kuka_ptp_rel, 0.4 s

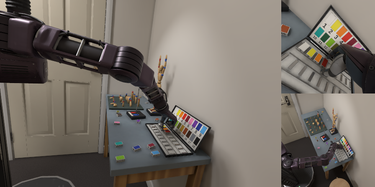R joints 84 34 -117 68 55 -42 76, 643 -225 32, 0 0 -100, 97 -26 0, 25, tips 12 13 104, 12 65 105, 6 37 55, -9 34 49, -18 34 44. Torso joints 587. Base. Camera 177 -667 345, 52 83 -22, 86 -50 12

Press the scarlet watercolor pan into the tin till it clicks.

PTP_REL {A1 -1.41, A2 1.53, A3 0.26, A4 3.99, A5 -4.70, A6 -1.17, A7 4.49}
GRIP(26.1)
SET_middle({middle_x -0.2, middle_y -1.5, middle_z 4.6})
SET_ring({ring_x 0.0, ring_y -0.1, ring_z 3.4})
SET_little({little_x 1.0, little_y -1.6, little_z 4.5})
